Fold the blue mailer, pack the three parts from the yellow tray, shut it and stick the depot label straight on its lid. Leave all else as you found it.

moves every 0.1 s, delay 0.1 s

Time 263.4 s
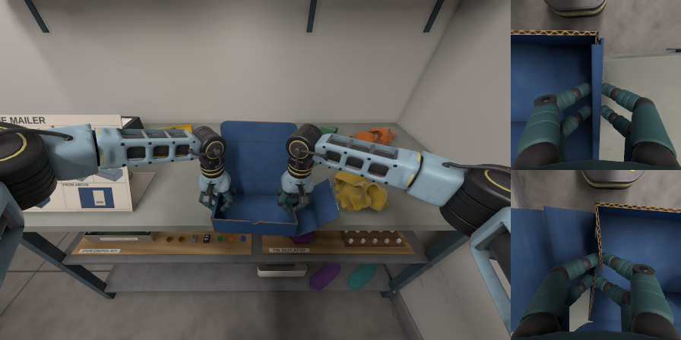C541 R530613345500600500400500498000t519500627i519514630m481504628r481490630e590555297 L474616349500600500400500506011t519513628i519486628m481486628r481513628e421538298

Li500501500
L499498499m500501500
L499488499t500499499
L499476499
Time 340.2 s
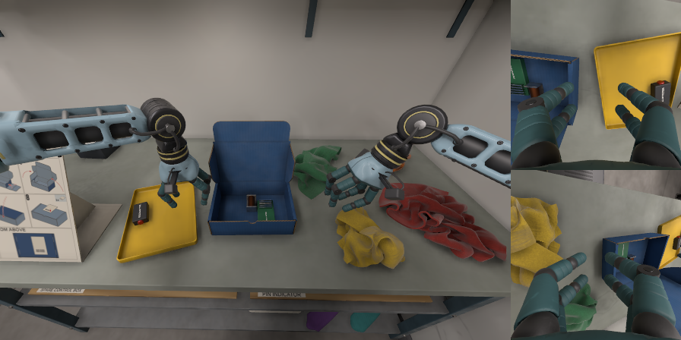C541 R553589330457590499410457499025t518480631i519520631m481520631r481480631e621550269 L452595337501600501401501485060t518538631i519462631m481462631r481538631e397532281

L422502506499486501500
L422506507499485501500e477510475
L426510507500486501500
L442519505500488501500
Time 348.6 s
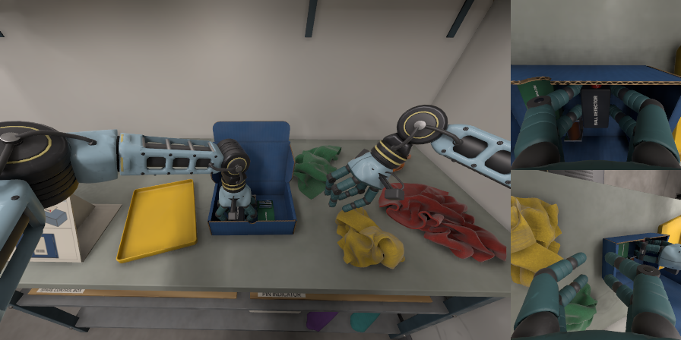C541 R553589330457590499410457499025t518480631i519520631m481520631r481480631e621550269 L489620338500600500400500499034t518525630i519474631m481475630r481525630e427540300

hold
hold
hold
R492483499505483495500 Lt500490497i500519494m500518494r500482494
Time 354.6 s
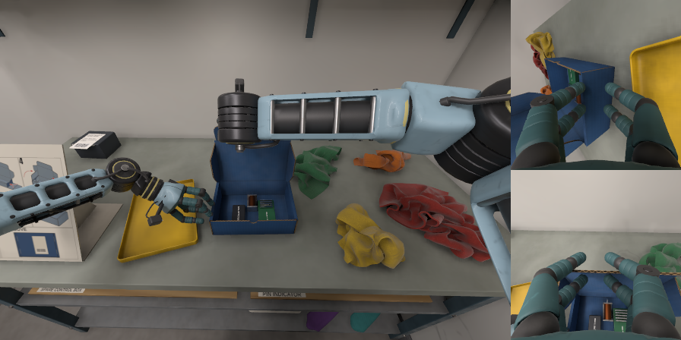C541 R492562364491544589600504508024t519479631i519520631m481519630r481480631e571526297 L466611337577564501436577500026t518520631i519477631m481478632r481520631e386557272

R500518482527499500500 L502503499i500505499m500505499
R500520484520499500500i500500501m500501501 L502503499i500505499m500505499
R500510493509500500500 Li500506499m500506499
R501494502499501500500
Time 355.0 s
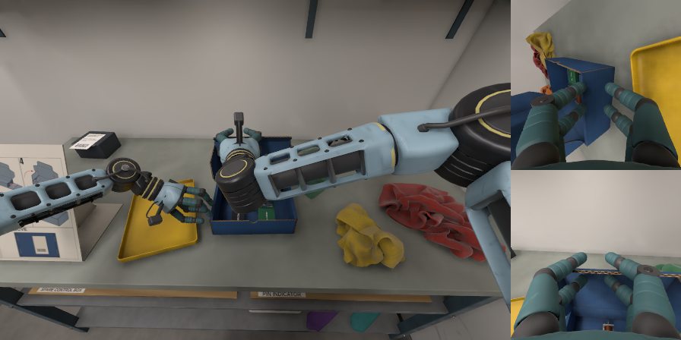C540 R492566359490516598599501510024t519481630i519521631m481521631r481480631e568529299 L466611337577564501436577500026t518520631i519478631m481478631r481520631e386557273

R501481504492501500500e505487494
R501474500490501500500t499500501 Li500506499m500506499
R499472486495501500500 Lm500507499
R497470476502502500500 Li500507499
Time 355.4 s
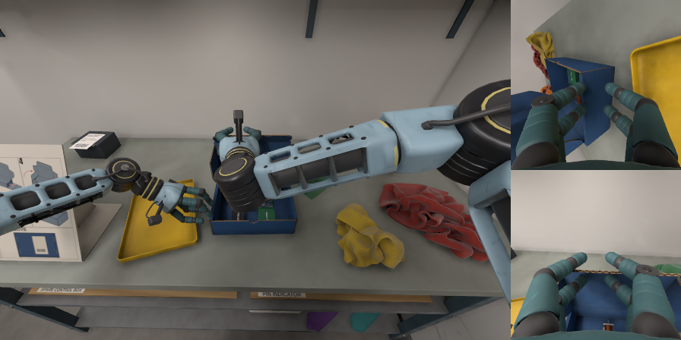C541 R492561359490523597600502509024t518480631i519521632m481520631r481480631e570524297 L466611337577564501436577500026t518520631i519478631m481478631r481520631e386557272

R494468478509503499500t500499500
R491466491514505499500i500500499 Lm500507498
R490472510515505499500 Li500507498m500507498
R490482524514505500500
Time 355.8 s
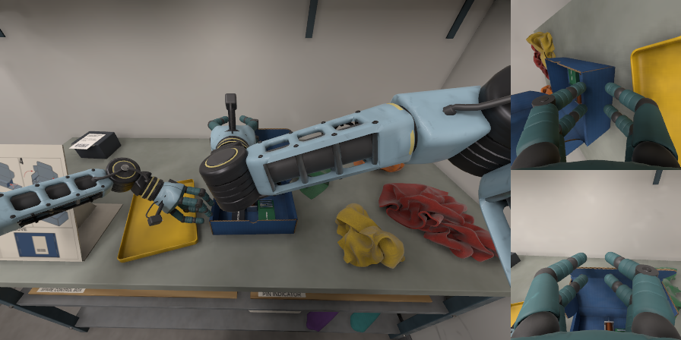C540 R489550353494514599600501506024t518480631i519520631m481521631r481480631e565520295 L466610337577564501436577500025t518520631i519479631m481479631r481520631e386557273

R493493529511504500500 Li500507498
R496501527508503500500e482503501
R499503518505501500500e487501500
Li500507498
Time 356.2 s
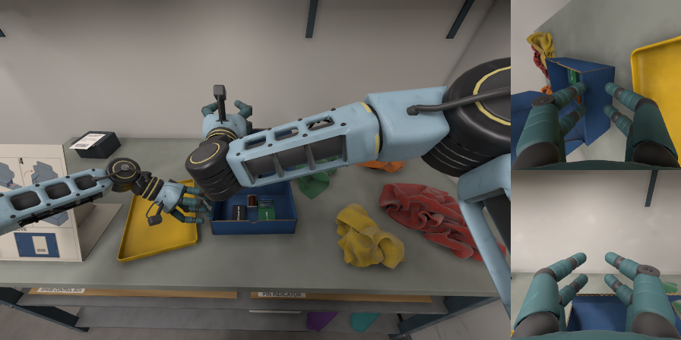C540 R487547362499502600600500501025t518480631i519520631m481521631r481480631e559521296 L466610337577564501436577500025t518520631i519479631m481480631r481520631e386557272

hold
Li500508498
R501500500
Lm500507499
R501502499
R502506497e497498499
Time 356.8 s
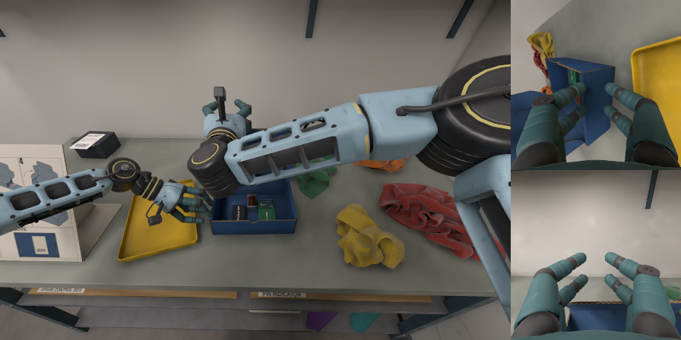C540 R487547364498500600600500502025t518480631i519520631m481521631r481480631e559521296 L466610337577564501436577500024t518520631i519480631m481480631r481520631e386557272

R502511492e494494496
R502515485e492493495
R502519480
R501522480
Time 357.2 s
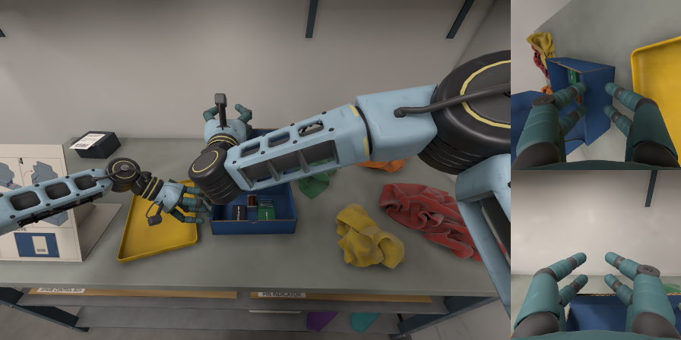C540 R487551361498500600600500502025t518480631i519520631m481521631r481480631e557519294 L466610337577564501436577500024t518520631i519480631m481480631r481520631e386557272

R502526483
R501529487e489508503
R501529491498500500500m500499499e487503500
R501526495494500500500e490500499 Li500508499
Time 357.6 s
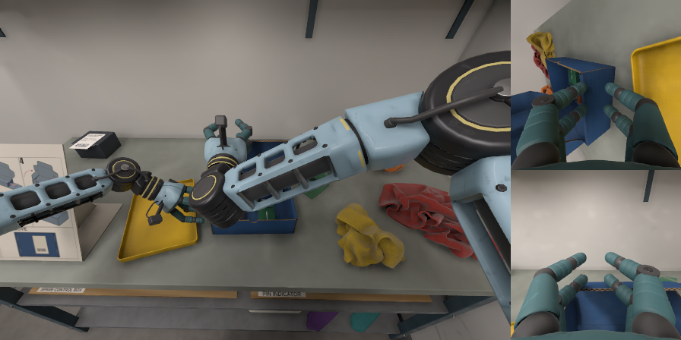C540 R487559355498500600600500502025t518480631i519520631m481520631r481480631e554521295 L466610337577564501436577500024t518520631i519480631m481480631r481520631e386557273

R501519498485500500500e501497499 Lm500506498
R501513498474501500500r500500501
R502507498464501499500
R502504497458500500500 Li500508498
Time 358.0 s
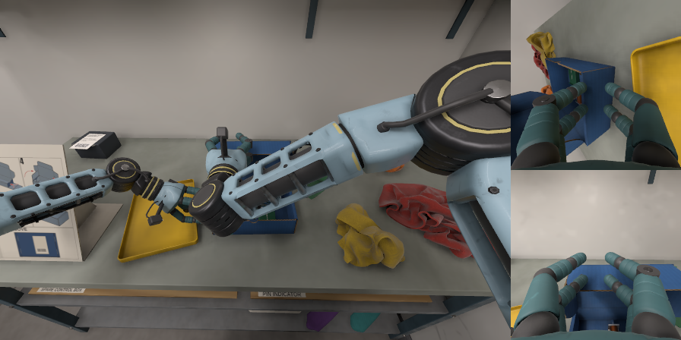C540 R487566354499519598600500501025t518480631i519520631m481520630r481480631e557520295 L466610337577563501437577500024t518520631i519480632m481480631r481520631e386557273

R501503496456499500500m500500501
R500504495455499500500
R500505495455499500500
R500506496455499500500r500502499
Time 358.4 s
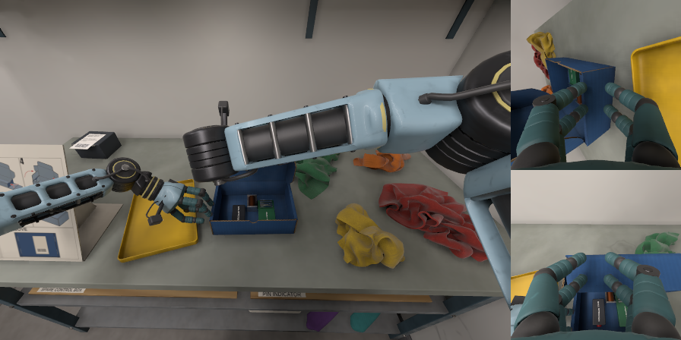C540 R487568353500564577600499501025t518480631i519520631m481520631r481479632e562521296 L466610337577563501437577500024t518520631i519480631m481480631r481520631e386557273

R500509495457499500500
R501511494459500500500
R501514492462500500500 Li500508498
R501515489467500500500m500501500 Lm500505499
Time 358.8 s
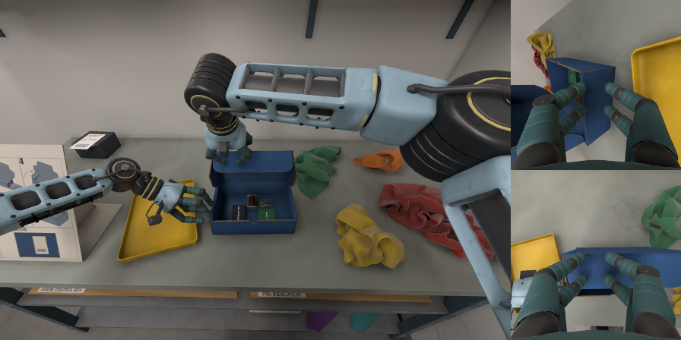C540 R487571350500593538600500501025t518480631i519520631m481519631r481481631e556527298 L466610337577563501437577500024t518520631i519480631m481480631r481520631e386557273

R501520485r500499500
R502527481498500499500
R502532478513500499500i500500501m500499500r500501500 Li500507498
R503534476523500500500t500502500i500494500m500493498r500507499 Lm500504499
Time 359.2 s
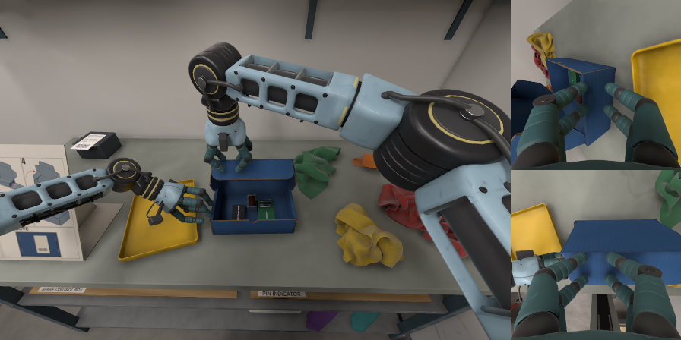C540 R487574344499598521600500501024t518481630i519521630m481520631r481480631e557529300 L466611338577564501436577500023t518520631i519481631m481481631r481520631e386557274

R503537477525500500500t500506498i500488497m500487495r500513496
R503538481526500500500t501509497i500484495m500483493r500516494 Li500506498m500503499
R502534485523500500500t501506499i500489497m500491497r500509497
R502527489519500500500t501500501i500497499m500500501r500499500 Li500498500m500507499
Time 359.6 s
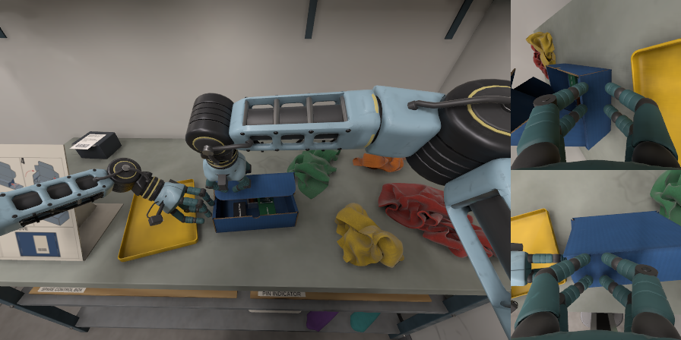C540 R487584336499587549600500502005t518489627i519510627m481508627r481493627e563526298 L466611337577564501436577500019t518520631i519485630m481478631r481520631e386557273

R502518492512500501500t500495503i500504503m500506503r500494503 Li500495501m500507499
R502511497t500493503i500506503m500506503r500492503
R501505499503500500500t500494502i500507503m500506502r500493503 Li500496501m500501500
Rt500496501m500505501r500494501 Lm500497500
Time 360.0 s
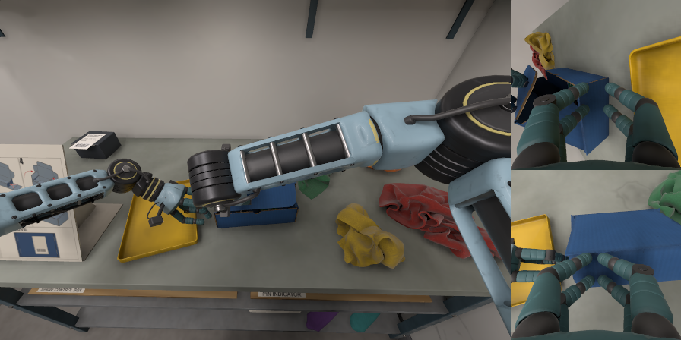C541 R488590334499580560600500502011t519485630i519512629m481512629r481489629e562526298 L466611337577564501436577500022t518520631i519482630m481484631r481520631e386557272

Rt500497501i500504501m500505501r500495502
Ri500503501r500495502
Lm500498501
Rt500499500i500502500m500502500r500496501 Lm500498501
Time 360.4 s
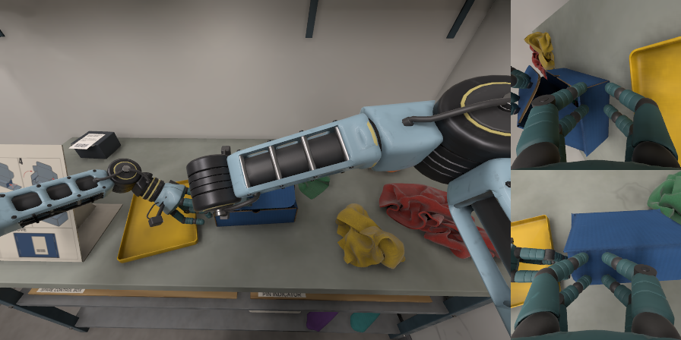C541 R488590334499579561600500502019t519482631i519517631m481517630r481485630e562526298 L466611336577564501436577500024t518520631i519480631m481481630r481520631e386557272

Rt500498501i500503501m500503501r500494502 L501496499
Rr500493502 L501490499m500497501
Ri500502500r500493501 L503486506500498500500
Rt500498500r500493501 L504487519500495500500
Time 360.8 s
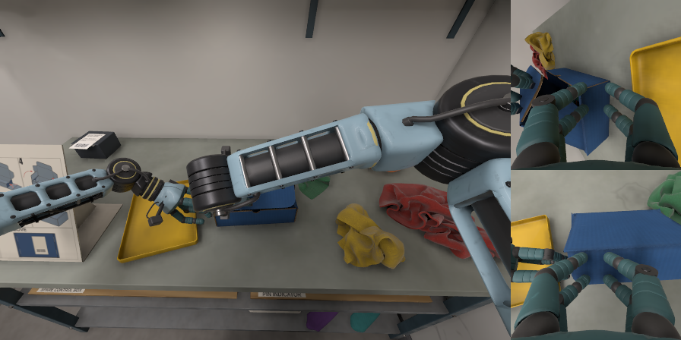C541 R488590334499579561600500502022t519481631i519519631m481519631r481482631e562526298 L466610336577564501436577499024t518520631i519480631m481480631r481520631e386556272

R500498501497499500500 L505494524500494500500m500500499
R498492503493496500500 L505502518m500501500
R497489507490495500500 L504508508
R498490510490496500500 L503509502
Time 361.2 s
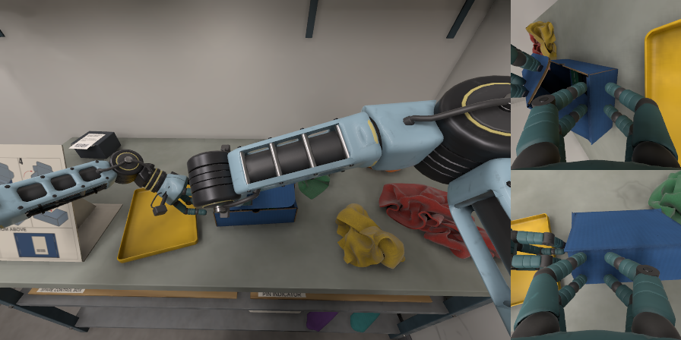C541 R487589334498582557600500504024t519480631i519520631m481520631r481478631e563526298 L468608343576564505436577496024t518520631i519480631m481480631r481520631e388556276

R499495513488498499500 L502509499
R500499513485500499500r500500501 L502508499
R500502511485500499500r500502500 L501507499
Rt500500501r500503500 Lm500502499
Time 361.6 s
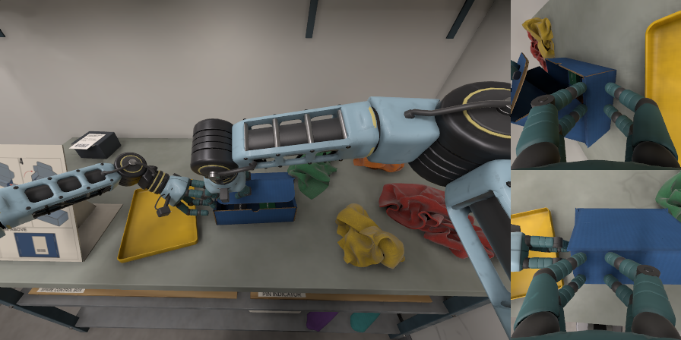C540 R486587338498590544600500506024t519480631i519520631m481520631r481477632e562529300 L468611344577564505436577496026t518520631i519478631m481478632r481520631e389557277

R501504506495500500500i500500501r500503499 Li500503500
L502504499
R502502502 Li500505500m500505499
Li500506500m500506499
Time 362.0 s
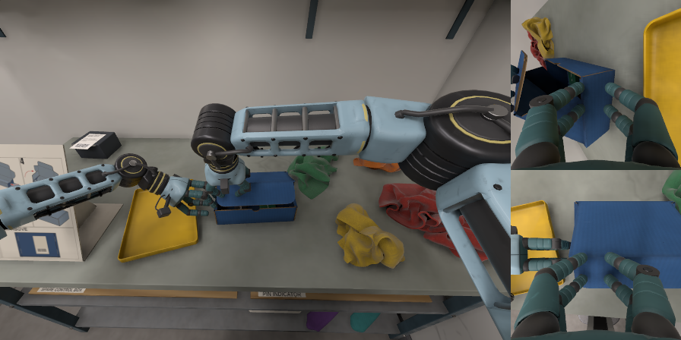C540 R486588339497592538600500507024t518480631i519520631m481520631r481480631e562530300 L468611344577564505437577496028t518520631i519476631m481476631r481520631e389558277

Li500507500m500507499
Li500507499m500508499
Rm500501500 Li500508499
R501502500499501500500t500500499 Lm500508498
R501503501498501500500 Li500508499m500508498
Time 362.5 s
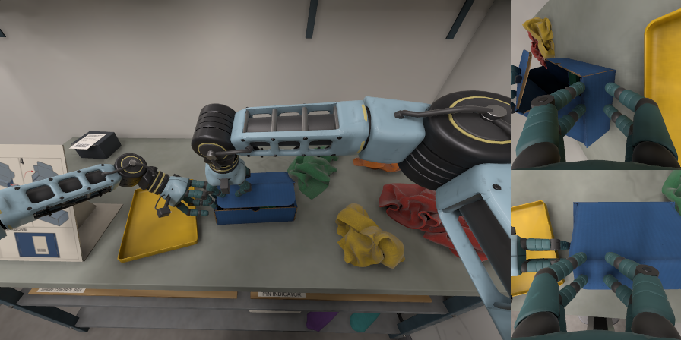C540 R486588339498593538600500506024t519480631i519520632m481519631r481480631e562530300 L468611344577563505437577496026t518520631i519478632m481478632r481520631e389557277

R501504502502501501500m500502500 Li500508498m500509498
R501505503508500501500 Li500509498
R501505502516500501500i500500499 Lm500509498
R501506502521500501500r500499501
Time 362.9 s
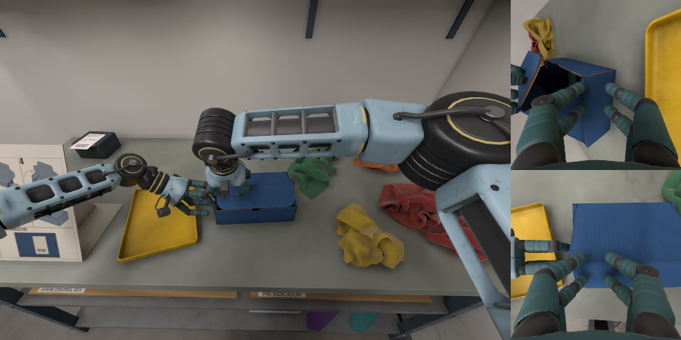C540 R486589340497590544600500506024t519480631i519520631m481520631r481481631e562530300 L468611344577563505437577496025t518520631i519479631m481479631r481520631e389558277

R501505503520500501500m500501501 Li500509498m500509498
R501504505516500501500e497492496
R501502507 Li500509498m500509498e501496502
R500502508
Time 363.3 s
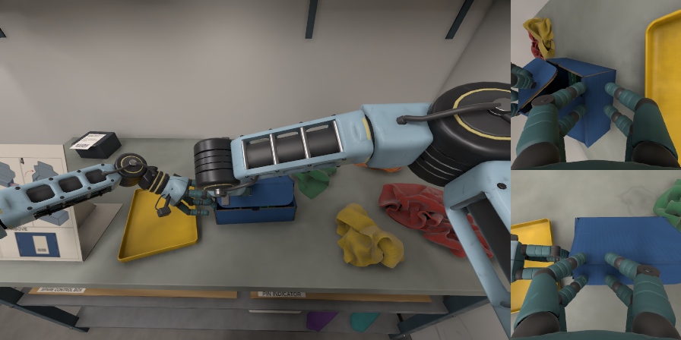C540 R486590341497580560600500506024t519480631i519520631m481520631r481481631e562527299 L468610344577563506437577496025t518520631i519479631m481479631r481520631e389557277

R500502508 Li500509498m500509498
R501503507499500500500r500498501 Li500509498
Lm500509498
R501502504 Li500509498
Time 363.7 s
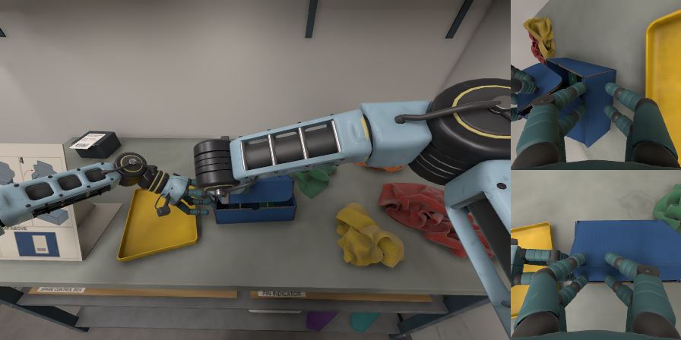C540 R486590343497580560600500506024t519480631i519520631m481520631r481481631e561527299 L468610344577563506437577496024t518520631i519480631m481480631r481520631e389556278

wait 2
Rr500497501
hold
R501505503501500500500 Lm500509497
R501510503503500500500 Li500509498
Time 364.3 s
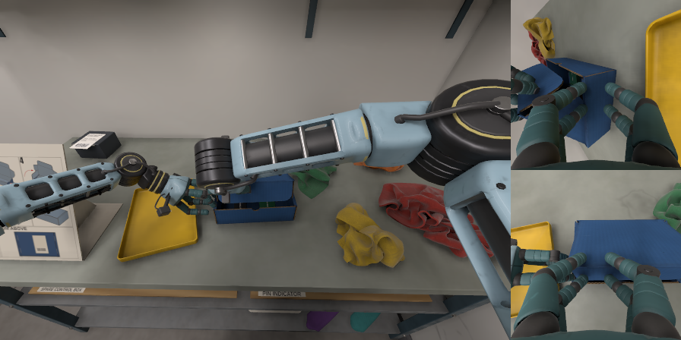C540 R486590343497580560600500506024t519480631i519520631m481520631r481481631e561527299 L468610344577563506437577496024t518520631i519480631m481480631r481520631e389556278

R501515501504500500500m500500501
R501518498504500501500r500497501
R501516497r500497501
R501514497499500500500
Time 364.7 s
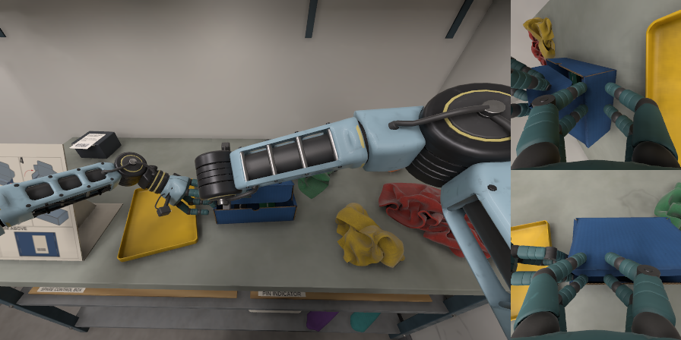C540 R486594342496577563600500506024t519480631i519520630m481520631r481480631e561528300 L468610344577563505437577496024t518520631i519480631m481480631r481520631e389556278

R501510498497500500500i500500501 Lm500508498
Rt500500501m500501500
hold
R500502502
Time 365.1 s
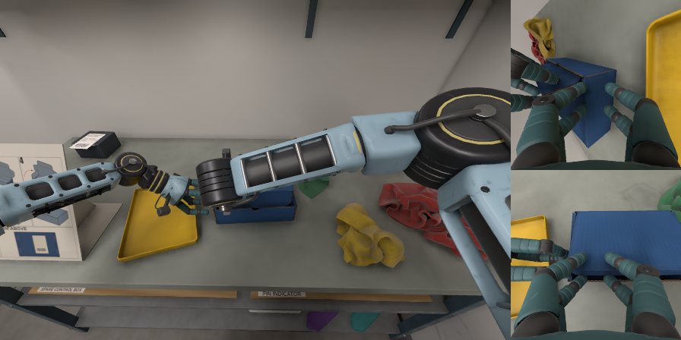C540 R486596341496579561600500506024t519480631i519520631m481520631r481479632e560529300 L468610344577563505437577496024t518520631i519480631m481480631r481520631e389556278

Rr500499500
Rm500501500
R501502502m500501500
R501505500497500500500r500499500
R501509497494500500500 L501505499m500508499
R501513495487500499500 L501503499
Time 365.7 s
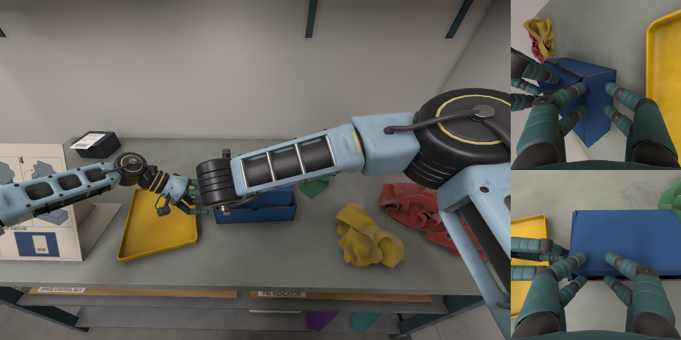C540 R486597341496580560600500506024t519480631i519520631m481520631r481479631e561530300 L468610344577563505437577496024t518520631i519480631m481480631r481520631e389556277

R501516493482500499500m500501500r500501500 L501500499
R501519492477500499500t499499500 L499497498i500508499
R501520491477500499500 L497493498m500507498
R501515493482500499500m500499500 L492490498
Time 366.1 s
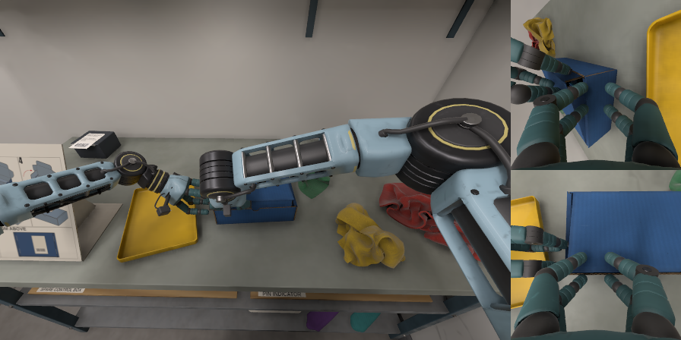C541 R486603338498590543600500506024t519480631i519520631m481521631r481479631e561535301 L468609344577564505436577496020t518520631i519483631m481483631r481520631e388555276

R501510495489500500500 L490488498i500503499m500500499
L492490498i500495500m500495501
Li500493501m500493501
hold
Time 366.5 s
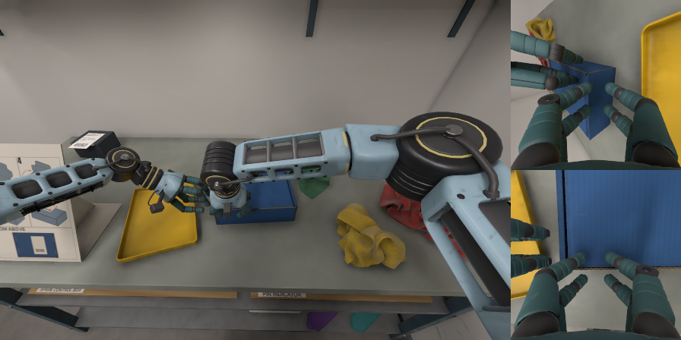C541 R487606336498595531600500506024t518480631i519520631m481520631r481480631e561537302 L465606343576564505436577496019t518520631i519485630m481484630r481520631e387554274

Li500496501
Rt501500500
hold
Rt501500499i500500499
hold
R501500500 L501500499
R500500500t500500501
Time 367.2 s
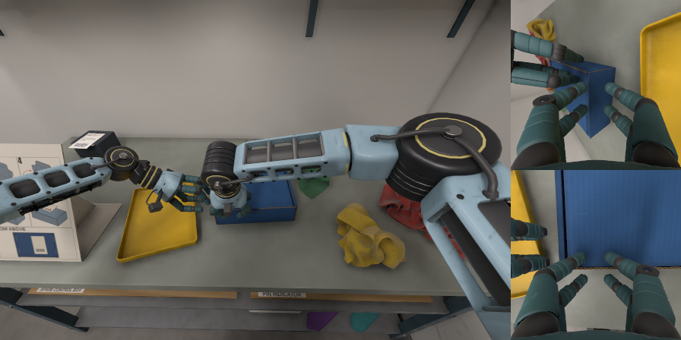C541 R487606336498595531600500506024t519480630i519520631m481520631r481480631e561537302 L465606343576564505436577496024t518520631i519480631m481480631r481520631e387554274

Ri500500501
hold
hold
hold
R501493499t499500500 L494496493505511507500
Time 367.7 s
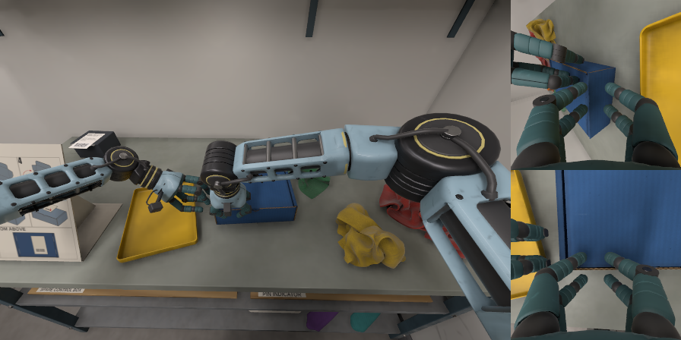C541 R486606336498595531600500506024t519480631i519520631m481520631r481480631e560537302 L465606343576564505436577496024t518520631i519480631m481480631r481520631e387554274

R503484500499500501500i500501500 L488492487510521515500
R512471500495499508500 L484489481514529520500
R524463501491498515500 L484488477515531523500
R538465502489497520500 L485490473515532523500
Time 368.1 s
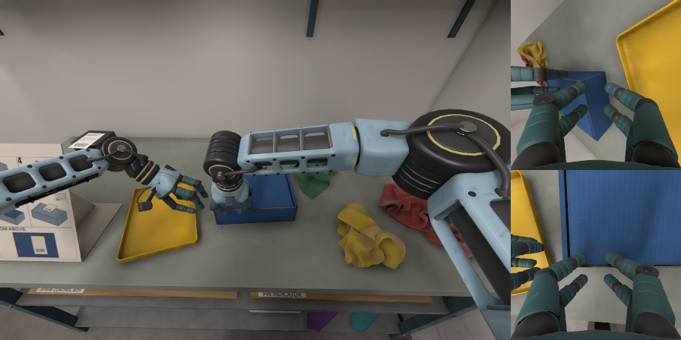C541 R489599336491596526600507506024t518480631i519520631m481520631r481480631e568536301 L460604338564577495426563524024t518520631i519480631m481480631r481520631e388550274

R549473504489497521500t501500500 L486492471516533524500
R556483504489497519500 L487495470515533524500
R558490504490497517500e566518477 L487497470516533524500
R559496503490497516500 L488500470515533523500
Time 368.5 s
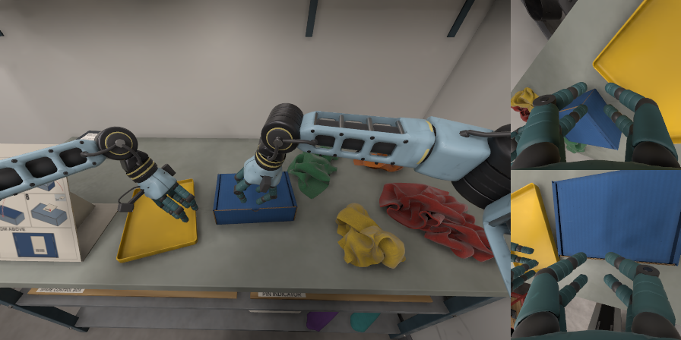C541 R505592337469594514595530508024t519480631i519521631m481520631r481480631e591540296 L455602328538592492428535560024t518520631i519480631m481480631r481520631e387546272

R560499504491497515500 L490504471515533523500
R560502504491497515500 L492508473515533523500
R559504504492498514500 L494511476515532523500
R551504503493498513500 L496512481513528520500
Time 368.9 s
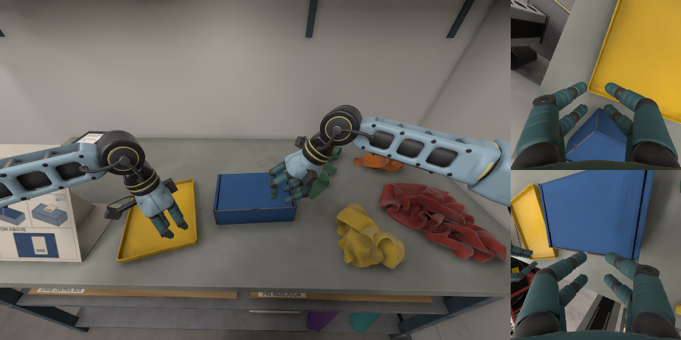C541 R524592339453588503588547507024t519480631i519521631m481520631r481480631e607548286 L451605320511599500451506587024t518520631i519480631m481480631r481520631e386545271

R542504502494498510500 L498513486510522516500
R530503501495499508500 L498514491506514510500
R521503500496499505500 L498515494
R511502500 L499511496
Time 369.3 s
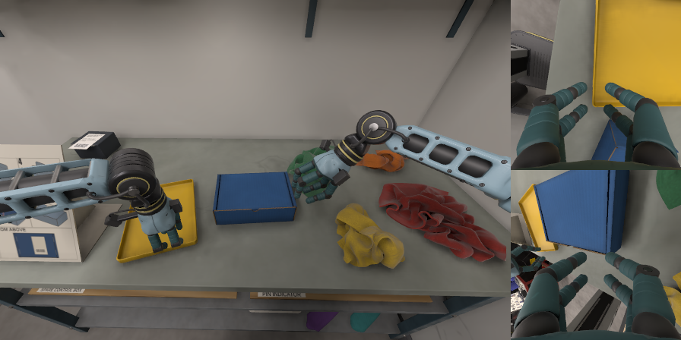C541 R536593340443582497582557505024t519480631i519521631m481520631r481480631e613552280 L450609316497600508470492595024t518520631i519480631m481480631r481520631e386545272

hold
R501500499500500500500
hold
L500500499
hold
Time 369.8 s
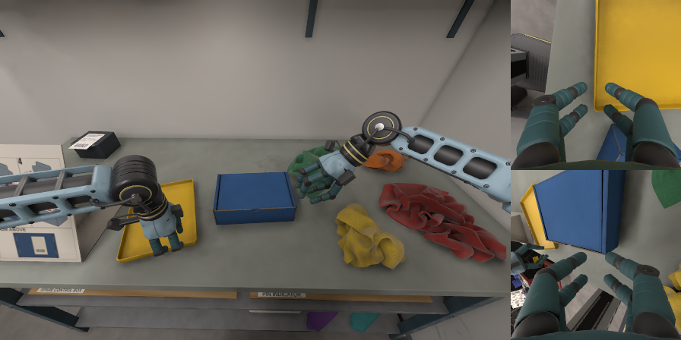C541 R537593340443582497582557505024t519480631i519521631m481520631r481480631e614552280 L450611316497600508470492595024t518520631i519480631m481480631r481520631e386545272

hold
hold
R499499498 L499500499
hold
hold
L499499500
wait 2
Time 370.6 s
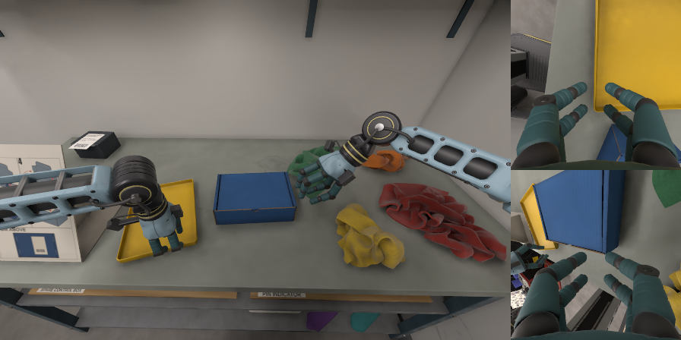C541 R537593340443582497582557505024t519480631i519521631m481520631r481480631e614552280 L449611316497600508470492595024t518520631i519480631m481480631r481520631e386545272

L500500499
L500507499e500499501
L500519499e501502503
L500526499
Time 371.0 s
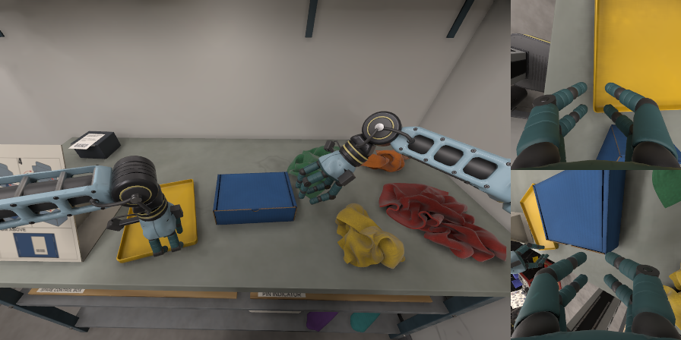C541 R537593340443582497582557505024t519480631i519521631m481520631r481480631e614552280 L449613316497600508470492595024t518520631i519480631m481480631r481520631e386545273

L500526499
L500519499
L500511499
R500499499
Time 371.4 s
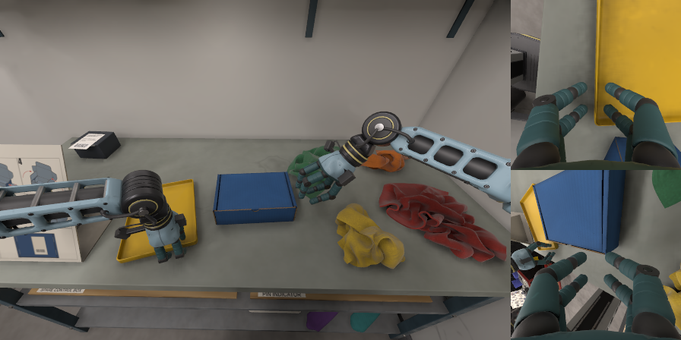C541 R537593340443582497582557505024t519480631i519521631m481520631r481480631e614552280 L449621316497600508470492595024t518520631i519480631m481480631r481520631e387548274

hold
hold
Lt500496500i500505500m500504500r500495500
hold
Lt500496500i500505500r500495500
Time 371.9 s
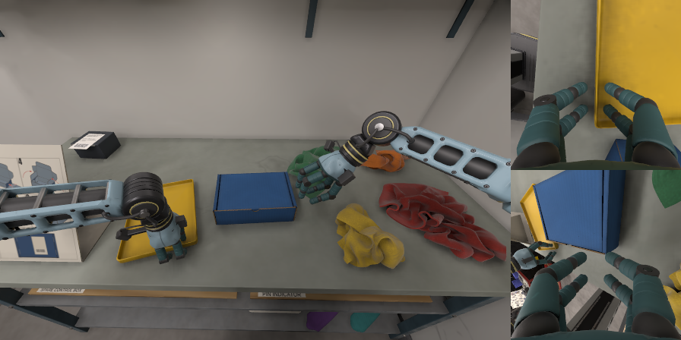C541 R537593340443582497582557505024t519480631i519521631m481520631r481480631e614552280 L449621316497600508470492595018t518517631i519483631m481482631r481517631e387548274

Lt500496500i500505500m500504500r500495500
Lt500496500i500505500m500504500r500495500
Lt500496500i500505500m500504500r500495500
Lt500496500i500505500m500504500r500495500
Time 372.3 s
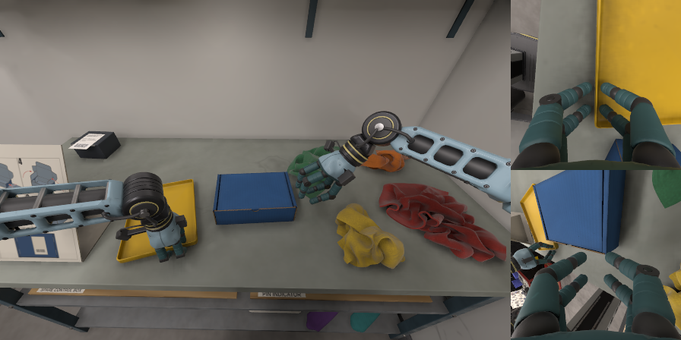C541 R537593340443582497582557505024t519480631i519521631m481520631r481480631e614552280 L449621316497600508470492595008t518513631i519489631m481486631r481512631e387548274

Lt500496500i500505500m500504500r500495500
Lt500496500i500505500m500504500r500495500
Lt500496500i500505500m500504500r500495500
Lt500499500i500501499m500504500r500500499
